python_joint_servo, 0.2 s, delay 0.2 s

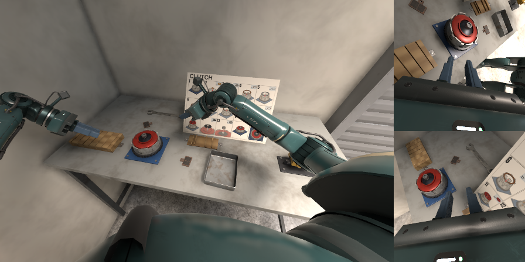R joints 43 39 -38 105 -125 63 3, 571 -139 175, 59 48 -65, 64 -77 1, 30. L joints 68 28 -46 41 -82 96 -62, 598 213 153, -8 -70 -70, -92 -21 32, 26. Torso joints 452. Base. Head -19 44. Camera 107 -27 534, 68 -24 -69, -33 -94 0
right.servo_j([0.742, 0.688, -0.668, 1.829, -2.179, 1.091, 0.047])
right.gripper.move(0.030)
left.servo_j([1.187, 0.486, -0.801, 0.709, -1.437, 1.675, -1.085])
left.gripper.move(0.026)
torso.move(0.452)
base.move(0.000, 0.000, 0.000)
head.move(-0.336, 0.767)

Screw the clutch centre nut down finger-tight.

right.servo_j([0.744, 0.688, -0.667, 1.830, -2.178, 1.094, 0.048])
left.servo_j([1.202, 0.430, -0.794, 0.715, -1.532, 1.702, -0.666])
torso.move(0.451)
head.move(-0.335, 0.766)
